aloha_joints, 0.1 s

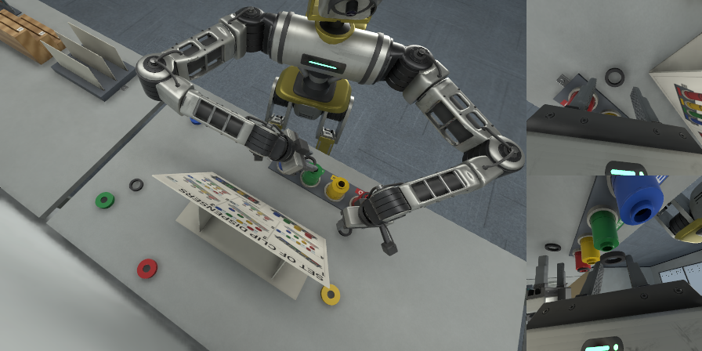R joints 95 32 -98 113 -54 50 -52, 311 46 126, -33 63 -70, -89 -46 0, 40. L joints 85 50 -87 104 -94 90 -105, 440 214 58, 0 0 -100, 35 -93 0, 62. Torso joints 333. Base. Camera 669 -12 744, -40 -9 -91, -30 95 4
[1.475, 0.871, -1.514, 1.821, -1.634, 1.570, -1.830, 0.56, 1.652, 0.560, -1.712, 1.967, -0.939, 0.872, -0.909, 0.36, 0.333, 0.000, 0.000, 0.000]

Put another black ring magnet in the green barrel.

[1.475, 0.871, -1.514, 1.821, -1.634, 1.569, -1.830, 0.56, 1.622, 0.479, -1.696, 1.900, -0.935, 0.884, -0.946, 0.01, 0.333, 0.000, 0.000, 0.000]
